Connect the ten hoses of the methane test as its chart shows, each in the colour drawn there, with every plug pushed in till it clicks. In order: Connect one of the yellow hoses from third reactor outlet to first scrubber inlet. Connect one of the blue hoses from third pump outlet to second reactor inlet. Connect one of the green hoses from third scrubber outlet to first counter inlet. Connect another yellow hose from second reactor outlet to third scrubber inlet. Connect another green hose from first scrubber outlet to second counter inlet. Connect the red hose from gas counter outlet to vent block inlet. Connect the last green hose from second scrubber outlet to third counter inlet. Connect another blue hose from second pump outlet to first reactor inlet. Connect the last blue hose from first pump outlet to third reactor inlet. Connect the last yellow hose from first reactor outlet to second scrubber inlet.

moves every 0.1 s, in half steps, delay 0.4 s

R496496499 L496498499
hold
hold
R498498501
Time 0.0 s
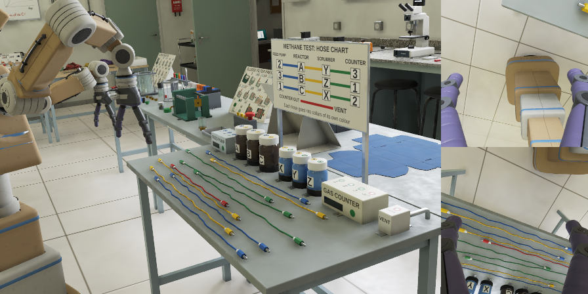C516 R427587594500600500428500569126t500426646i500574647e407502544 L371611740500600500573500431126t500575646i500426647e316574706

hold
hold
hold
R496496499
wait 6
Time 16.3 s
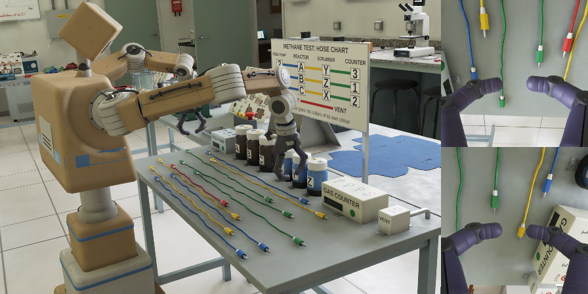C516 R545628591510599508579487560027t500478630i500521631e496547552 L462628742499600500414500449026t500522630i500479631e407542729

B504497497
hold
hold
hold
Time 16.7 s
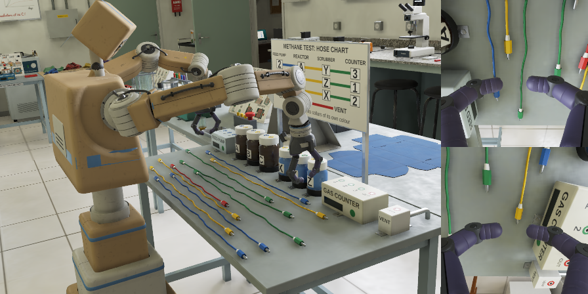C516 R553628584510599508581487557027t500478630i500521631e503547546 L476628738499600500413500451026t500522630i500479631e422542727

hold
R500508500500502500500 L499510498
R504522501 L499524496
R511542501500506500500 L502544493
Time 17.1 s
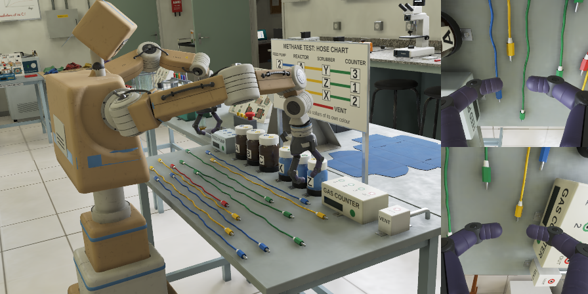C516 R553627584511599508581487557027t500478630i500521631e504547545 L477627738500600500412500452026t500522630i500479631e424542726

R515560500500508500500 L504560493499502498500
R518570499499510498500 L506570492
R518570499499510498500 L506574490e520564489
R516562498499508498500 L504566493e519566487
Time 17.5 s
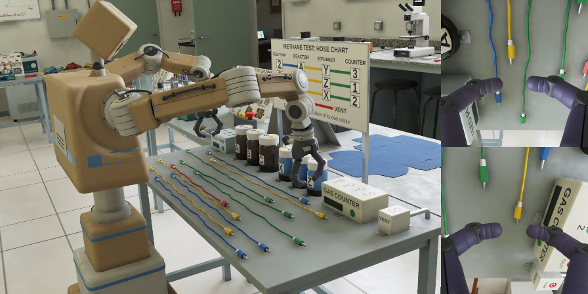C516 R555631584510599508582487555027t500478630i500521631e505549547 L477632737499600500412500452026t500522630i500479631e425544726

R511554501499506498500 L502554493501502498500
R505540503 L499540496
R500528500 L496530499
R498516501 L496518499500500500500
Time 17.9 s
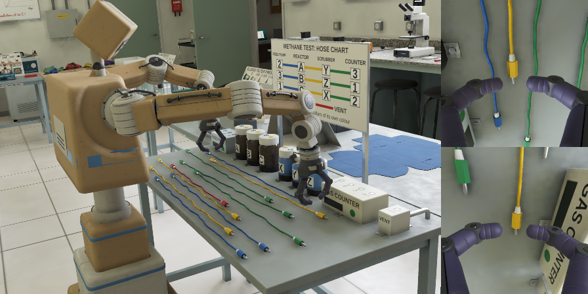C516 R559647584511599506586488549027t500478630i500521631e507558552 L479647735500600500412499452026t500522630i500479631e428555725

R498510501 L496510499
L496504499
hold
hold
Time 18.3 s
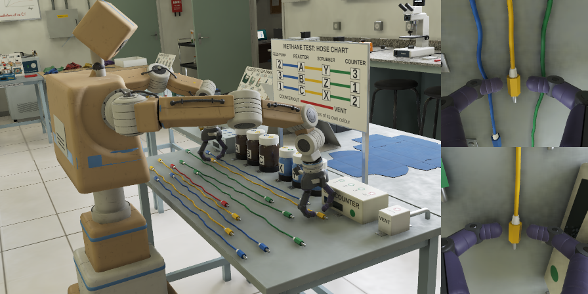C516 R561656584511599506587487548027t500478630i500521631e507565557 L480656735500600500412500453026t500522630i500479631e430563724

hold
hold
R493496498
hold
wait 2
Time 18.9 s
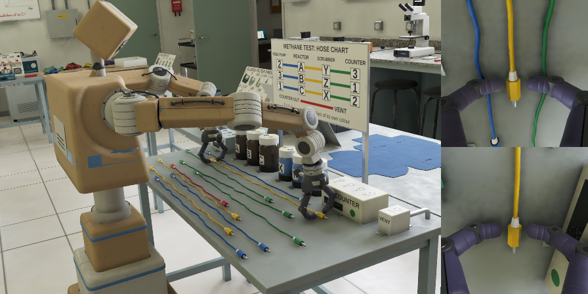C516 R562657584511599506587487548027t500478630i500521631e507566558 L480657735500600500412500453026t500522630i500479631e430564723

R496496499t500506500i500495500 Lt500494500i500505500
hold
Ri500495500 Li500505500
Rt500503500i500495500 Lt500497500i500505500
Rt500502500i500495500 Li500505500
